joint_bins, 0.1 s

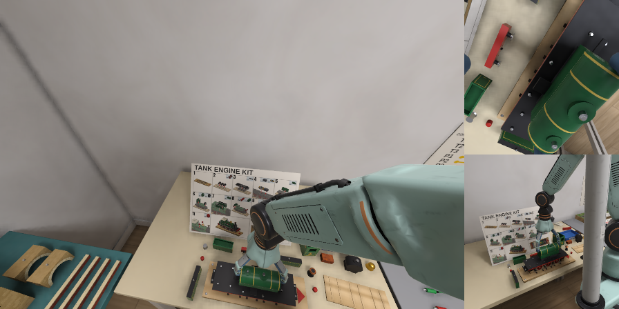R joints -31 5 134 -6 33 -145, 265 175 137, -1 2 -100, -100 -2 1, 134, tips 0 -80 147, 68 36 145, -59 34 148. Torso joints 256. Base. Camera 59 224 716, 77 12 -63, 16 -99 0

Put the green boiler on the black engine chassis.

128 129 128 128 126 128 215 128 128 128 128 128 128 128 128 128 128 128 128 128
